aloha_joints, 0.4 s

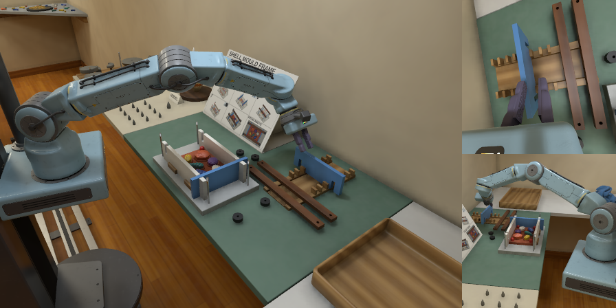R joints 20 66 27 52 -92 74 -100, 774 -238 124, 19 -61 -77, -97 -23 -6, 20. Torso joints 510. Base. Camera 265 -961 657, 29 78 -55, 94 -35 0
[0.355, 1.160, 0.469, 0.916, -1.601, 1.294, -1.747, 0.28, 0.510, 0.000, 0.000, 0.000]

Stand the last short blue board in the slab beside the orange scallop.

[0.314, 1.242, 0.458, 0.769, -1.587, 1.317, -1.813, 0.28, 0.510, 0.000, 0.000, 0.000]
